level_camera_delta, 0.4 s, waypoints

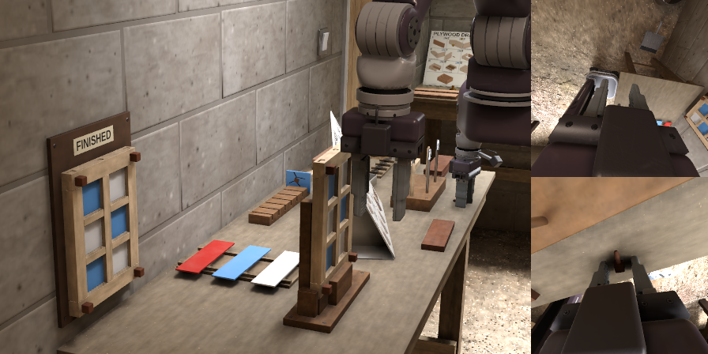R 565 698 2228, 0 100 0, 55 0 84, 42. L 149 325 1008, 1 100 1, -93 0 37, 40. Base. Camera 710, 0 27 96, 100 -1 0

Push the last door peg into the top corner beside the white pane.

R500502500499500500460 L500499502500500500500 B500500500
